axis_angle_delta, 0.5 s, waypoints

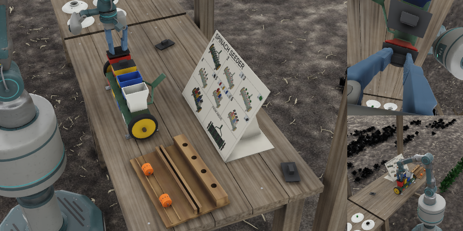R 432 -127 205, 0 0 -100, -93 38 0, 30. Base. Camera -400 -1503 1196, 48 60 -64, 75 -66 -5

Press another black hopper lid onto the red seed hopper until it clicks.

position: -0.1 0.0 -1.8; rotation: 0.09 -0.41 -0.91 0.4; gripper: 0.0
base: 0.0 0.0 0.0
